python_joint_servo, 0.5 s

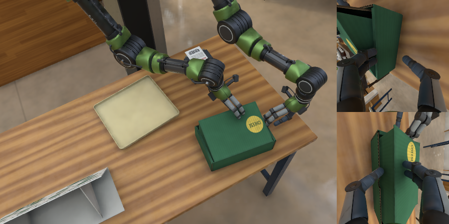R joints -42 26 78 16 -100 28, 540 221 116, 51 38 -77, 82 7 57, 42, tips 0 -29 145, 12 29 147, -12 33 147. L joints 23 33 59 3 -92 -113, 612 351 63, 0 -68 -73, 0 73 -68, 55, tips 0 30 146, 12 -42 146, -12 -42 146. Torso joints 640. Base. Camera 1086 -134 1141, -53 9 -84, 32 94 -10
right.servo_j([-0.732, 0.454, 1.367, 0.277, -1.745, 0.496])
right.gripper.move(0.042)
right.move_thumb(0.000, -0.029, 0.145)
right.move_index(0.012, 0.029, 0.147)
right.move_middle(-0.012, 0.033, 0.147)
left.servo_j([0.406, 0.569, 1.026, 0.045, -1.610, -1.976])
left.gripper.move(0.055)
left.move_thumb(0.000, 0.030, 0.146)
left.move_index(0.012, -0.042, 0.146)
left.move_middle(-0.012, -0.042, 0.146)
torso.move(0.640)
base.move(0.000, 0.000, 0.000)

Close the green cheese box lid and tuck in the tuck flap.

right.servo_j([-0.783, 0.418, 1.360, 0.187, -1.753, 0.607])
right.gripper.move(0.045)
right.move_thumb(0.000, -0.032, 0.145)
right.move_index(0.012, 0.030, 0.147)
right.move_middle(-0.012, 0.029, 0.146)
left.servo_j([0.401, 0.565, 1.023, 0.032, -1.600, -1.968])
left.gripper.move(0.033)
left.move_thumb(0.000, 0.025, 0.144)
left.move_index(0.012, -0.032, 0.146)
left.move_middle(-0.012, -0.033, 0.146)
base.move(0.000, 0.000, -0.001)
